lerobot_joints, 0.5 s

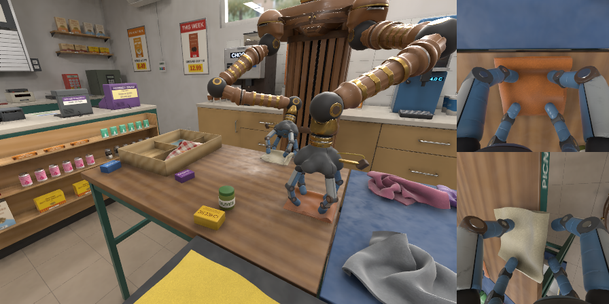R joints 24 63 -130 130 13 -100 -16, 438 -2 5, 58 0 -81, -58 71 -41, 99, tips 0 -59 179, 59 0 179, 0 59 179, -59 0 179. L joints 34 82 -113 75 88 -66 -92, 777 235 20, 0 0 -100, 71 71 0, 81, tips 0 50 179, 50 0 178, 0 -50 179, -50 0 178. Torso joints 392. Base. Camera 1377 333 391, -77 -53 -36, -56 83 -2
{"right_j1.pos": 23.8, "right_j2.pos": 63.2, "right_j3.pos": -129.7, "right_j4.pos": 130.5, "right_j5.pos": 12.9, "right_j6.pos": -99.9, "right_j7.pos": -15.5, "right_grip.pos": 51, "right_thumb_x.pos": 0.0, "right_thumb_y.pos": -59.2, "right_thumb_z.pos": 179.4, "right_index_x.pos": 59.3, "right_index_y.pos": -0.1, "right_index_z.pos": 179.1, "right_middle_x.pos": 0.1, "right_middle_y.pos": 59.2, "right_middle_z.pos": 179.3, "right_ring_x.pos": -59.4, "right_ring_y.pos": 0.2, "right_ring_z.pos": 179.1, "left_j1.pos": 34.4, "left_j2.pos": 82.3, "left_j3.pos": -112.8, "left_j4.pos": 74.9, "left_j5.pos": 88.1, "left_j6.pos": -65.9, "left_j7.pos": -92.4, "left_grip.pos": 41, "left_thumb_x.pos": 0.0, "left_thumb_y.pos": 50.2, "left_thumb_z.pos": 178.9, "left_index_x.pos": 49.8, "left_index_y.pos": 0.2, "left_index_z.pos": 178.4, "left_middle_x.pos": 0.3, "left_middle_y.pos": -50.0, "left_middle_z.pos": 178.8, "left_ring_x.pos": -49.5, "left_ring_y.pos": 0.3, "left_ring_z.pos": 178.4, "t1.pos": 392.3, "forward.pos": 0.0, "left.pos": 0.0, "turn_left.pos": 0.0}

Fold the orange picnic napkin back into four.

{"right_j1.pos": 24.3, "right_j2.pos": 63.9, "right_j3.pos": -129.0, "right_j4.pos": 129.8, "right_j5.pos": 13.6, "right_j6.pos": -98.5, "right_j7.pos": -16.3, "right_grip.pos": 51, "right_thumb_x.pos": 0.0, "right_thumb_y.pos": -59.4, "right_thumb_z.pos": 179.4, "right_index_x.pos": 59.2, "right_index_y.pos": -0.1, "right_index_z.pos": 179.1, "right_middle_x.pos": 0.1, "right_middle_y.pos": 59.1, "right_middle_z.pos": 179.3, "right_ring_x.pos": -59.3, "right_ring_y.pos": 0.2, "right_ring_z.pos": 179.1, "left_j1.pos": 34.4, "left_j2.pos": 82.3, "left_j3.pos": -112.8, "left_j4.pos": 74.9, "left_j5.pos": 88.0, "left_j6.pos": -65.8, "left_j7.pos": -92.4, "left_grip.pos": 42, "left_thumb_x.pos": 0.0, "left_thumb_y.pos": 49.9, "left_thumb_z.pos": 178.6, "left_index_x.pos": 49.7, "left_index_y.pos": 0.2, "left_index_z.pos": 178.5, "left_middle_x.pos": 0.8, "left_middle_y.pos": -50.5, "left_middle_z.pos": 178.9, "left_ring_x.pos": -49.8, "left_ring_y.pos": 0.7, "left_ring_z.pos": 178.4, "t1.pos": 392.3, "forward.pos": 0.0, "left.pos": 0.1, "turn_left.pos": 0.0}
